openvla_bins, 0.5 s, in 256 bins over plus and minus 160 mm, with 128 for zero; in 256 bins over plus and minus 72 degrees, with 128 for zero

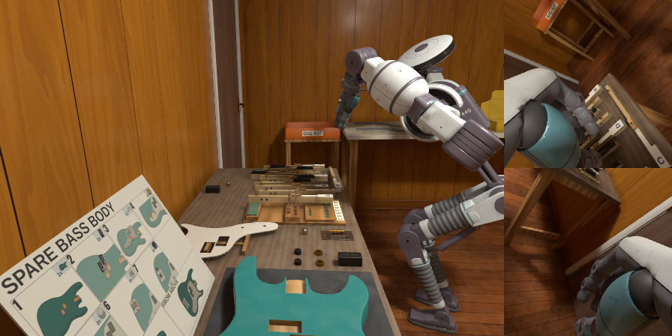R 582 -328 2264, -9 90 43, -74 23 -64, 19, tips 21 38 153, 34 78 155, 9 78 154. L 342 -170 1359, -30 94 18, -14 15 -98, 20, tips 21 -38 153, 34 -78 154, 9 -78 155. Base. Camera 490, -4 -96 -28

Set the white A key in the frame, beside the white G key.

74 126 84 130 94 125 42 128 128 128 128 128 128 128 128 128 128 128 128 128 128 128 43 128 128 128 128 128 128 128 128 128 128 128 128
